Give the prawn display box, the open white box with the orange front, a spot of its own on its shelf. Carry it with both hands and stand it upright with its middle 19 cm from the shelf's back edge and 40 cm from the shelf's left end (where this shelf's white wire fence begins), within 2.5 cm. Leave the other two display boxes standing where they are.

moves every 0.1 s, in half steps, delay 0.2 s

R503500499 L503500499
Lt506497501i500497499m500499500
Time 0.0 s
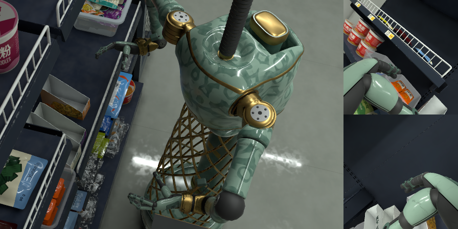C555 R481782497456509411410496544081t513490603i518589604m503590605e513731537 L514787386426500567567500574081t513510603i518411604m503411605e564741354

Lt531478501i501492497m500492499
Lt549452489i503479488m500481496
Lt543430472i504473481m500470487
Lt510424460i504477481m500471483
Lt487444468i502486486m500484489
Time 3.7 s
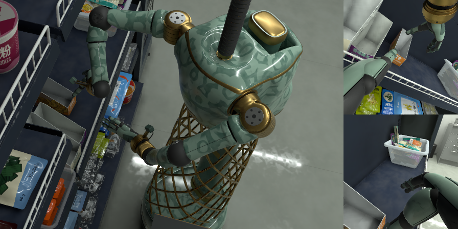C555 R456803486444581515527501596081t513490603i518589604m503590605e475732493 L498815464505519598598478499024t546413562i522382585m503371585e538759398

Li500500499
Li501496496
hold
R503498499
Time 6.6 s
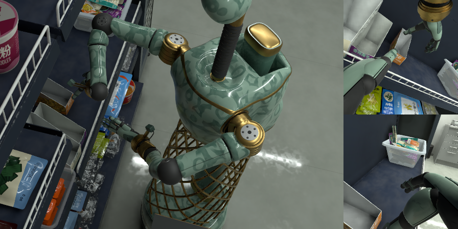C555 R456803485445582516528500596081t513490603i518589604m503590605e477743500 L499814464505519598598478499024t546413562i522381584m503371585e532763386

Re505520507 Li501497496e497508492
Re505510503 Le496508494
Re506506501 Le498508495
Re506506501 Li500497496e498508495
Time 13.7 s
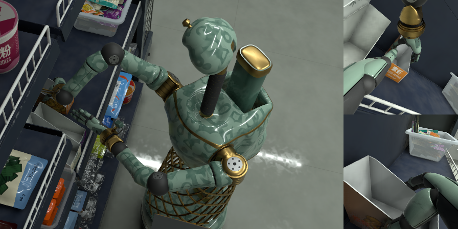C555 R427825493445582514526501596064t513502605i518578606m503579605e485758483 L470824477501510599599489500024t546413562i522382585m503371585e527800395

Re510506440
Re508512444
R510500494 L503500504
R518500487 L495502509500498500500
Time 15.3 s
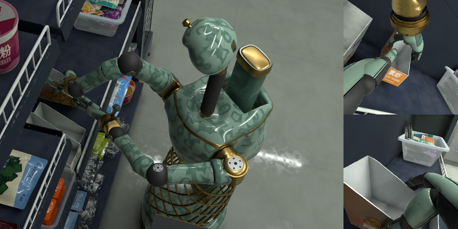C555 R438816496445582514525501597064t512502604i518578605m504579605e499747466 L473816486509516598598481494024t546413562i522382584m504370584e526796400

R560504555e521488502 L571510541513520509500
R560508551500500500500e514494494 L569516537517520511500m500501501
R543514535t504511501i499493501e499506484 L550522525512516508500e502510514
R522522518501500498500 L529524513e502510510
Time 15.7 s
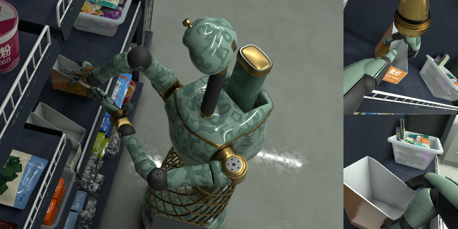C555 R450816508444582513524501597064t512502604i518578605m504579605e506742467 L486817494523510597597488479024t546413562i522382584m504370585e527804400

R512526508 L519524507500506500500m500503503e504516509
R510526507e475522483 L512522506498504499500e506520510
R507526504e474524485 L510524503496502498500m500504504e504514509
R505526503e475526483 L505524498495502497500m500504505e502504505
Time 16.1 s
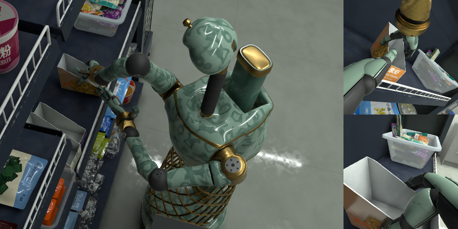C555 R455821512445582513523500597064t512502605i518579605m504579605e505745462 L492822497528507596596491472024t546413562i522382584m504370584e528809402

R504516509e479518494 L501512489
R506506519e483508507 L503498477m500504504
R510502530e482502518 L517488462m500502502
R511500535e482496531 L534482450m500498498
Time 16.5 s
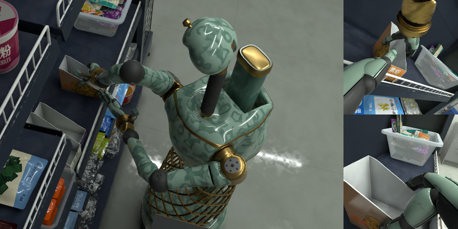C555 R455825513445582513523500597064t514502605i518578605m504579605e501749459 L492826496529509595595489472023t546413562i522382584m504372587e529811402

R509500531t499511500e486494536 L547480448i500500499m500497497
R506502523e489496530 L551480452
R504502513e491500518 L543482464e520508452
Re493502505 L532488473i500497496e518510469
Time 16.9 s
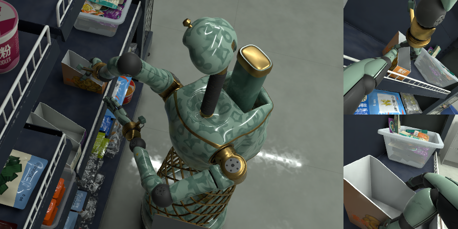C555 R457825520445582513523500597064t515502605i517578605m503578605e499748465 L500822486529510595595489472023t546413562i522382585m504372586e531811390

L518494487e508504484
Le500496496
Rt498511500
hold
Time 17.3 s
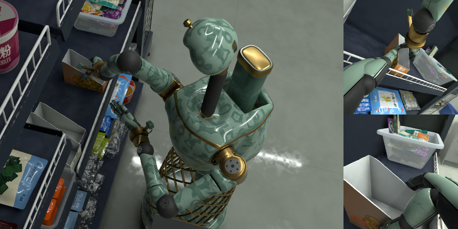C555 R457825521445582513523500597064t514502605i517578606m503578605e498747467 L505820481529509595595489472023t546413562i522382585m504371586e535813382

L503500499
hold
Rt499506500i500496500m500498500
Rt500501500i500499500m500499500
Rt500499500i500502500m500501500
R503500499t500498500i500503500m500503500
Rt500497500i500504500m500504500
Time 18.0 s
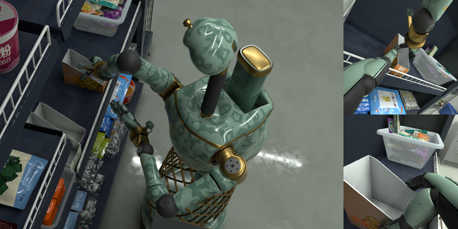C555 R457825521445582513524500597067t514499604i518579605m503579605e498747467 L505820481529509595595489472023t546413562i522382585m504371586e535812382

Rt500493500i500507500m500507500
Rt500491499i500508499m500509500
Rt499493499
hold
hold
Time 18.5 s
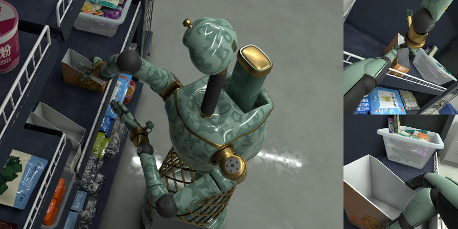C555 R457825521445582513523500597081t514491604i518588605m503587605e498747467 L505820481529509595595489472023t546413562i522382585m504371586e535812382

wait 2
R504492500500500504500
R509478500502500510500
R514464498503500515500 L504500500
R517452497503500524500
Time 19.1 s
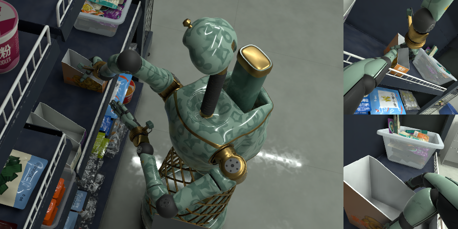C555 R457825521444582513523500597081t513489603i518589604m503590605e499747468 L505820481529509595595489472024t546413562i522382584m504371586e535812382

R517452497505500525500
R510470498504500518500
hold
hold
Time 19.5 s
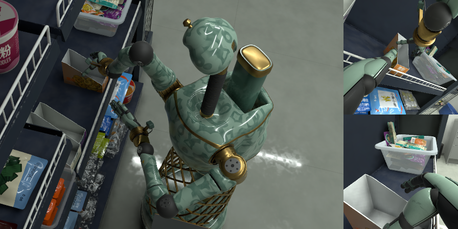C555 R459815521432572515523501597081t513489603i518589604m503590605e508740471 L505820481529509595595489472024t546413562i522382584m504371586e535812382

R503500499
R504498500 Li500500499
hold
hold
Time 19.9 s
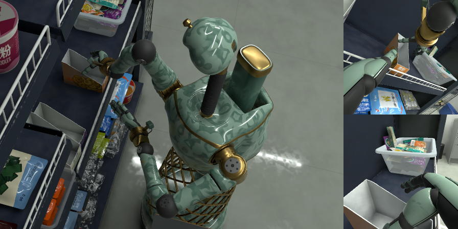C555 R459814521430569516523501597081t513489603i518589604m503590605e509740472 L505820481529509595595489472024t546413562i522381584m504371586e535812382

Re498498517 Li501497496
Re501494530
R502490501499500497500
R504474502499502493500 Li500497496
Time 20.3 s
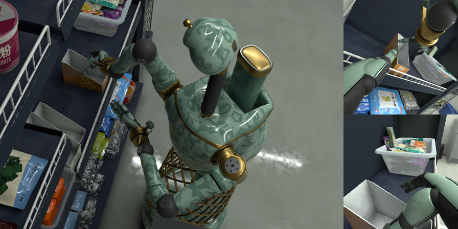C555 R460813521430569516523501597081t513489603i518589604m503590605e509739473 L505820481529509595595489472023t546413562i522383586m504371586e535812382

R504462500498502490500
R501454498498500490500e525504450
R496450498498498490500
R498456499498498490500
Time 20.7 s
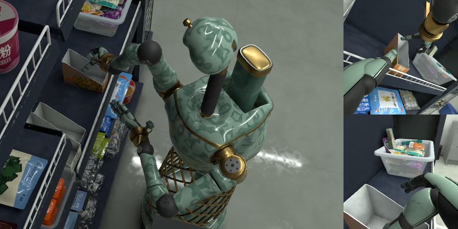C555 R460809521433573516524501597081t513489603i518589604m503590605e514739468 L505820481529509595595489472023t546413562i522382585m504371586e535812382

R504464500497500489500e532486534
R504478500497500492500e515496510
hold
R501498498
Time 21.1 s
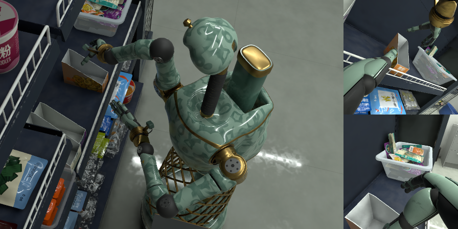C555 R459800521438577514524501597081t513489603i518589604m503590605e522736471 L505820481529509595595489472023t546413562i522382585m504371586e535812382

hold
hold
hold
hold
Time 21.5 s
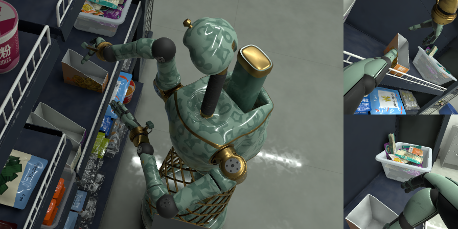C555 R459799521440579514524501597081t513489603i518589604m503590605e523736471 L505820481529509595595489472023t546413562i522382584m504371586e535812382

hold
hold
hold
hold
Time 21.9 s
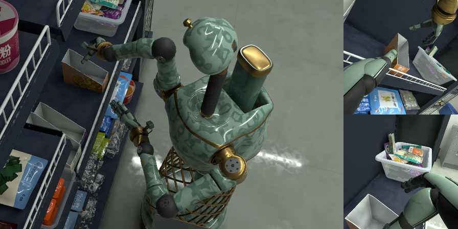C555 R459799521440579514524501597081t513489603i518589604m503590605e523736471 L505820481529509595595489472024t546413562i522382584m504371586e535812382

hold
hold
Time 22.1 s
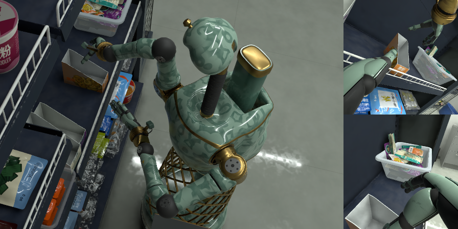C555 R459799521440579514524501597081t513489603i518589604m503590605e523736471 L505820481529509595595489472024t546413562i522382584m504371586e535812382

hold
hold
Li500500499
hold
hold
Li500497496
hold
hold
hold
Li501497496
hold
hold
hold
hold
hold
hold
hold
hold
Li500498497
hold
hold
hold
hold
hold
hold
hold
hold
hold
hold
hold
hold
hold
hold
hold
hold
hold
hold
Li500500499
hold
hold
Li500497496
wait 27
Li500500499
hold
hold
Li501497496
hold
hold
Li500497496
hold
hold
hold
hold
hold
hold
hold
hold
hold
hold
hold
hold
hold
hold
hold
hold
hold
hold
hold
Li500500499
hold
Li500500499
Li501497496
hold
hold
Li500497496
hold
hold
hold
hold
hold
hold
hold
hold
hold
hold
hold
hold
hold
hold
hold
hold
hold
hold
hold
hold
hold
hold
Li500500499
hold
hold
Li500497496
done
